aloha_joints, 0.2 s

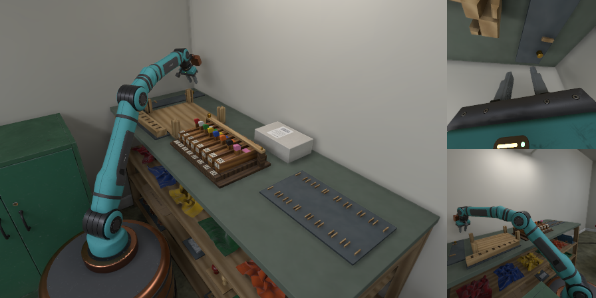R joints 16 34 52 -6 65 11, 1041 -296 989, 44 -22 -87, 44 90 0, 36. Base. Camera -887 -622 1610, 86 6 -51, 6 -100 -1
[0.273, 0.590, 0.915, -0.101, 1.129, 0.199, 0.33, 0.000, 0.000, 0.000]

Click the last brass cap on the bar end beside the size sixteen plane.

[0.242, 0.678, 0.824, -0.102, 1.064, 0.182, 0.33, 0.000, 0.000, 0.000]
